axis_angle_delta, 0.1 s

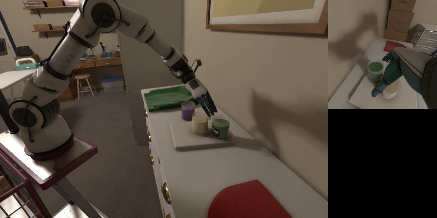R 743 -596 157, 31 -35 -89, -74 -67 1, 96, tips 15 -12 123, 21 102 125, 4 106 125, -13 107 122. Camera 74 -806 497, 73 50 -46, 54 -84 -5

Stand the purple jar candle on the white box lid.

position: 1.2 4.2 0.9; rotation: 0.08 0.09 0.99 9.0; thumb: 0.0 0.1 0.1; index: 0.0 0.4 -0.2; middle: 0.0 0.0 0.0; ring: 0.1 -0.1 0.0
